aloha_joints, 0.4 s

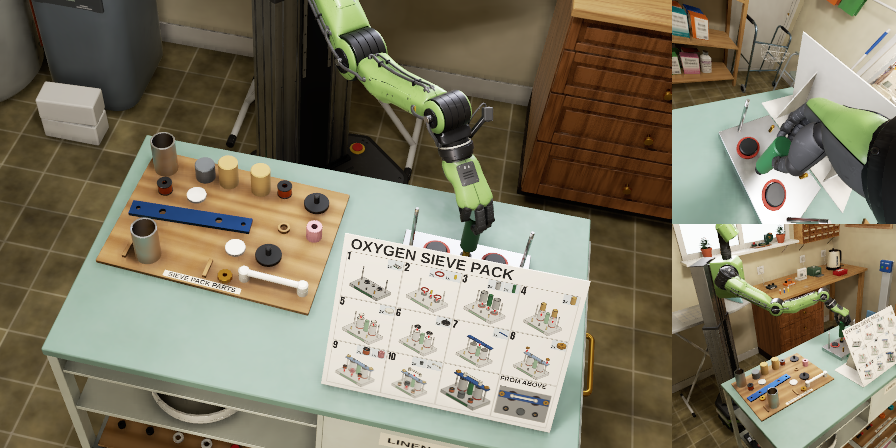R joints 53 4 57 -73 16, 746 -199 159, 4 12 -99, 96 -27 0, 26, tips 15 26 124, 24 68 125, 6 66 125, -10 43 56. Torso joints 757. Base. Camera 1471 -1108 1500, -50 39 -78, 58 81 4
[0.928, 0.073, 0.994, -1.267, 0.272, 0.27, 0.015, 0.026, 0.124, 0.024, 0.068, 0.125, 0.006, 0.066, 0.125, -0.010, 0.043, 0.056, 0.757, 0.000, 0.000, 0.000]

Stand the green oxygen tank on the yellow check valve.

[0.906, 0.073, 0.994, -1.234, 0.253, 0.12, 0.016, 0.043, 0.119, 0.023, 0.060, 0.123, 0.006, 0.058, 0.122, -0.010, 0.042, 0.056, 0.757, 0.000, 0.000, 0.000]
